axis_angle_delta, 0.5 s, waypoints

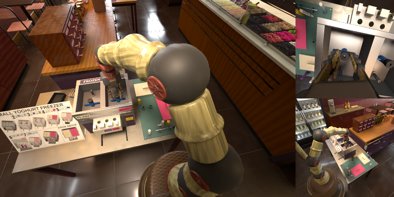R 539 265 277, -1 1 -100, -24 97 1, 36. Base. Camera 48 179 887, 57 -12 -81, -21 -98 0

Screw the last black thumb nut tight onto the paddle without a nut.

position: 0.0 0.0 0.0; gripper: 0.0
base: 0.0 0.0 0.0
